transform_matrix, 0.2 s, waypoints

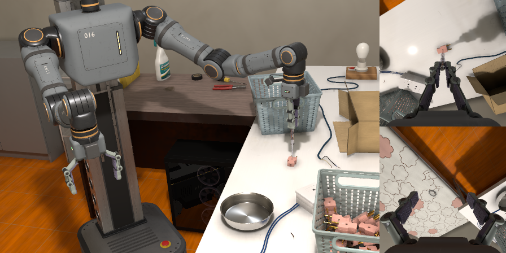R 641 -216 191, 0 0 -100, 0 100 0, 106. L 594 458 156, 0 0 -100, -40 92 0, 11. Camera 1676 -406 806, -82 38 -42, 45 89 -9
right matrix: -1.000 0.000 -0.002 0.641 0.000 1.000 -0.001 -0.216 0.002 -0.001 -1.000 0.191; gripper: 0.106
left matrix: -0.915 -0.403 -0.001 0.594 -0.403 0.915 -0.001 0.458 0.001 -0.001 -1.000 0.156; gripper: 0.011

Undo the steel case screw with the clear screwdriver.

right matrix: -1.000 0.000 -0.001 0.641 0.000 1.000 0.000 -0.216 0.001 0.000 -1.000 0.191
left matrix: -0.982 0.187 -0.003 0.594 0.187 0.982 -0.002 0.456 0.002 -0.002 -1.000 0.156; gripper: 0.002
